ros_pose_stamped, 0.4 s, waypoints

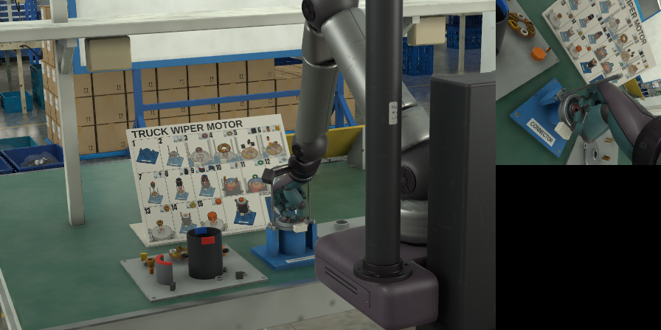R 562 13 79, 4 -23 -97, 98 19 0, 3, tips 17 34 106, 18 60 107, 7 43 75, -10 40 66, -22 39 59. Base. Camera -1074 771 662, 90 -36 -24, -38 -93 -3
pose: {position: {x: 0.5624, y: 0.0130, z: 0.0793}, orientation: {x: 0.631, y: 0.766, z: -0.076, w: 0.092}}
gripper: {position: 0.0032}
thumb: {thumb_x: 0.0172, thumb_y: 0.0336, thumb_z: 0.1057}
index: {index_x: 0.0182, index_y: 0.0604, index_z: 0.1067}
middle: {middle_x: 0.0065, middle_y: 0.0432, middle_z: 0.0746}
ring: {ring_x: -0.0101, ring_y: 0.0404, ring_z: 0.0658}
little: {little_x: -0.0215, little_y: 0.0387, little_z: 0.0595}
base: {forward: 0.0000, left: 0.0000, turn_left: 0.000}

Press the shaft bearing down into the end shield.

pose: {position: {x: 0.5609, y: 0.0133, z: 0.0799}, orientation: {x: 0.631, y: 0.766, z: -0.080, w: 0.091}}
gripper: {position: 0.0083}
thumb: {thumb_x: 0.0184, thumb_y: 0.0289, thumb_z: 0.1082}
index: {index_x: 0.0172, index_y: 0.0650, index_z: 0.1099}
middle: {middle_x: 0.0065, middle_y: 0.0432, middle_z: 0.0747}
ring: {ring_x: -0.0102, ring_y: 0.0405, ring_z: 0.0659}
little: {little_x: -0.0210, little_y: 0.0393, little_z: 0.0587}
base: {forward: 0.0001, left: -0.0002, turn_left: 0.000}
